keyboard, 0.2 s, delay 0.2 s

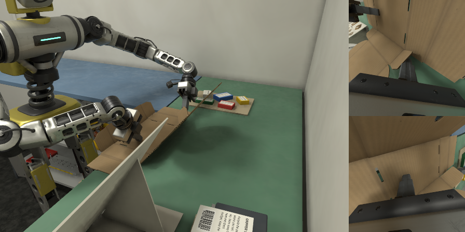R -131 495 832, 26 81 52, 36 -59 73, 0. L 45 469 1001, -12 67 -73, 39 71 59, 0. Base. Camera 511, 0 44 90, 100 0 0

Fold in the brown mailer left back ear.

L> a16 r2 s23 i4 q2 l7
